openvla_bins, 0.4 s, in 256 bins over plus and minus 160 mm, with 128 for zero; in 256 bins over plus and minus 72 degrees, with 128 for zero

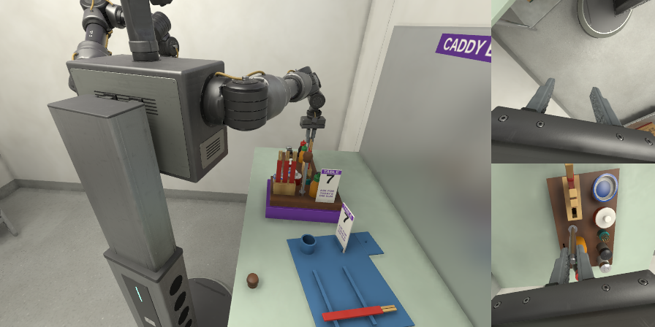R 324 -118 1185, 0 86 52, -100 1 -2, 13. L -318 -297 1055, 0 86 51, -81 30 -50, 60. Base. Camera 1507, 0 -86 -51

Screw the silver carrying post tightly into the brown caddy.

129 128 128 128 202 172 0 128 128 128 128 128 128 139 128 128 128
